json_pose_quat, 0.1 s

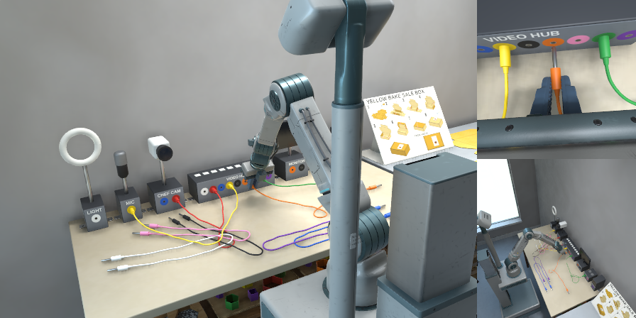R 680 -19 54, 51 0 -86, 0 -100 0, 12. Base. Camera -633 593 703, 86 -37 -35, -41 -91 -6
{"arm": {"position": [0.680, -0.019, 0.054], "rotation": [0.001, -0.965, -0.002, -0.263], "gripper": 0.012}, "base": [0.000, 0.000, 0.000]}

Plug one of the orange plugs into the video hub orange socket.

{"arm": {"position": [0.687, -0.018, 0.054], "gripper": 0.000}}
